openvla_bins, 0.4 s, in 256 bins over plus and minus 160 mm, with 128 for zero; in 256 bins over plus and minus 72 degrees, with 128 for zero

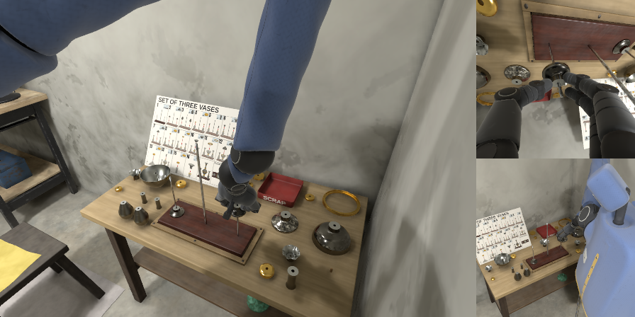R 3 147 862, 4 43 90, -91 -35 21, 20, tips 0 -17 174, 15 23 177, -15 29 178. Base. Camera 1493, -2 -84 -54

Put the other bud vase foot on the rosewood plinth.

130 183 162 128 128 128 9 128 128 128 128 128 128 128 128 128 128 128 128
